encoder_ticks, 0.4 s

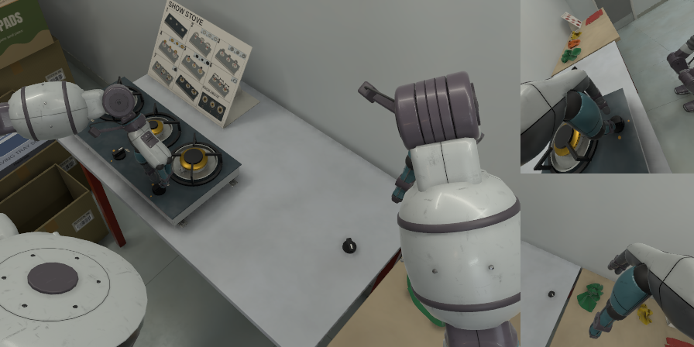R joints 136 36 -51 95 72 -115 48, 717 -171 582, 0 0 -100, 100 0 0, 119, tips 21 -14 152, 30 130 154, 6 130 155. L joints 112 97 -84 118 123 -66 -60, 491 450 122, -4 -2 -100, -29 96 -1, 7, tips 21 -39 153, 24 -77 155, 9 -55 79. Torso joints 364. Base. Camera 188 -366 1183, 40 48 -78, 77 -63 1
3595,2460,1467,3124,2865,742,2595,119,21,-14,152,30,130,154,6,130,155,3321,3156,1093,3386,3444,1293,1363,7,21,-39,153,24,-77,155,9,-55,79,364,0,0,2048

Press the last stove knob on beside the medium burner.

3595,2460,1467,3124,2865,742,2595,119,21,-14,152,30,130,154,6,130,155,3323,3071,1149,3420,3363,1350,1592,22,22,-28,153,23,-87,155,8,-54,92,364,0,0,2048
